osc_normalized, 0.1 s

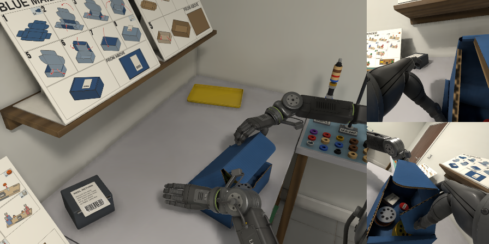R 496 -141 905, 13 50 -85, 33 79 52, 73, tips 12 -3 105, 17 83 105, 3 81 105, -11 76 102, -24 77 91. L 527 114 854, 57 -35 -74, -73 -64 -26, 81, tips 14 32 88, 18 -111 90, 3 -111 91, -10 -111 88, -26 -105 71. Base. Camera 116 594 1507, 57 -62 -54, -74 -67 0

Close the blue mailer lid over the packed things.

[-0.002, 0.000, 0.001, 0.000, 0.000, 0.000, -0.76, 0.000, 0.000, 0.000, 0.000, 0.000, 0.000, 0.000, 0.000, 0.000, 0.000, 0.000, 0.000, 0.000, 0.000, 0.000, 0.000, 0.000, 0.000, 0.000, 0.000, 0.000, -1.00, 0.000, 0.000, 0.000, 0.000, 0.000, 0.000, 0.000, 0.000, 0.000, 0.000, 0.000, 0.000, 0.000, 0.000, 0.000, 0.000, 0.000, 0.000]
